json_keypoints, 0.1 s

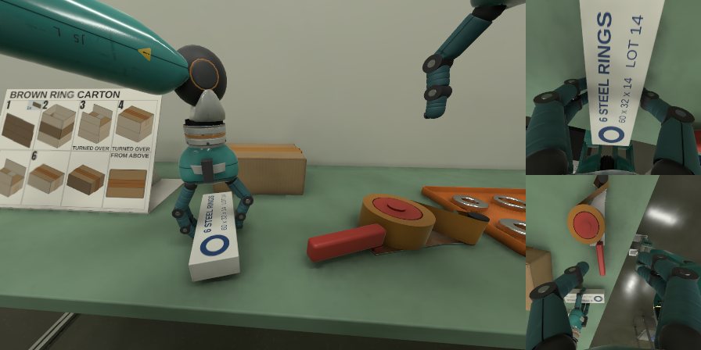R 359 -263 228, 0 1 -100, -99 -14 -1, 70, tips 0 -44 145, 12 43 147, -12 43 147. L 474 34 28, -1 0 -100, 8 -100 0, 57, tips 0 39 145, 12 -36 147, -12 -36 147. Base. Head -8 22. Camera 201 -13 231, 92 -13 -38, -14 -99 0
{"right": {"points": [358.1, -265.0, 348.0, 403.0, -257.0, 228.3, 314.2, -269.6, 227.7], "thumb": [0.0, -44.0, 145.3], "index": [11.5, 42.7, 146.6], "middle": [-11.5, 42.8, 146.5]}, "left": {"points": [474.7, 34.1, 147.5, 477.2, -4.4, 27.5, 470.9, 72.7, 27.5], "thumb": [0.0, 38.8, 145.1], "index": [11.5, -35.5, 146.7], "middle": [-11.5, -35.7, 146.7]}, "base": [0.0, 0.0, 0.000], "head": [-0.139, 0.384]}

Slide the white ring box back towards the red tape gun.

{"right": {"points": [357.3, -265.1, 347.9, 402.4, -257.0, 228.2, 313.3, -269.6, 227.6], "thumb": [0.0, -44.1, 145.3], "index": [11.5, 43.2, 146.6], "middle": [-11.5, 43.3, 146.5]}, "left": {"points": [479.3, 16.2, 149.5, 476.8, -14.8, 29.5, 480.5, 47.5, 29.5], "thumb": [0.0, 2.7, 133.1], "index": [11.5, -5.2, 138.3], "middle": [-11.5, -5.4, 138.3]}, "base": [0.1, -0.1, 0.000]}
